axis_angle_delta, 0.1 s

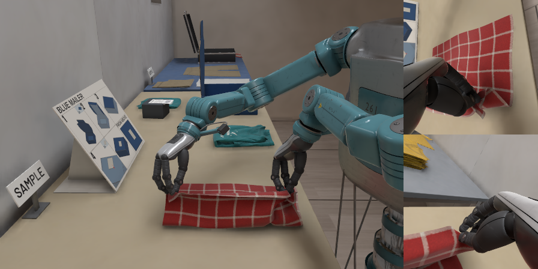R 635 -117 100, 12 32 -94, 92 33 23, 0, tips 18 41 123, 25 55 125, 4 56 125. L 364 -26 94, 14 38 -91, -36 88 31, 0, tips 12 -51 120, 19 -48 123, 3 -56 126. Base. Camera 781 614 503, -27 -90 -34, -95 30 -2

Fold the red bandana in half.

right position: -0.1 -0.1 0.0; rotation: 0.82 -0.53 0.19 0.1; thumb: 0.0 2.6 -1.3; index: -0.6 -1.9 -0.9; middle: 0.1 -0.9 -0.5
left position: -0.1 -0.1 0.0; rotation: 0.83 -0.34 0.45 0.1; thumb: 0.6 -1.6 -0.8; index: 0.1 1.2 -0.6; middle: 0.2 1.0 -0.5
base: -1.9 -5.0 -0.1
